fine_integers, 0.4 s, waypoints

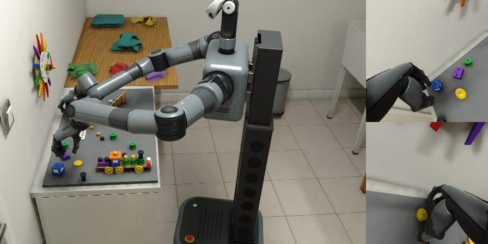R 743 -26 39, -1 -1 -100, 94 -34 -1, 28, tips 17 16 108, 27 77 109, 6 44 75, -13 40 67. L 601 352 135, -1 0 -100, -98 -19 1, 25, tips 17 -26 123, 25 -67 125, 6 -67 124, -14 -67 121. Base. Camera 28 1480 1073, 10 -83 -55, -99 -14 3
74292,-2590,3870,-25664,-18077,235,2787,1741,1600,10804,2674,7706,10909,560,4367,7501,-1309,4009,6668,60063,35248,13496,24155,-20004,-80,2458,1693,-2601,12321,2532,-6693,12483,560,-6725,12429,-1439,-6723,12104,0,0,0

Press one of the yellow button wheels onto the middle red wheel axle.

74123,-2612,2768,-25638,-18062,111,2427,1741,1950,10804,2674,7356,10909,560,4366,7426,-1311,4007,6701,60100,35260,13437,24165,-20017,-103,2450,1699,-2611,12322,2538,-6698,12481,560,-6732,12425,-1431,-6730,12101,0,0,-1
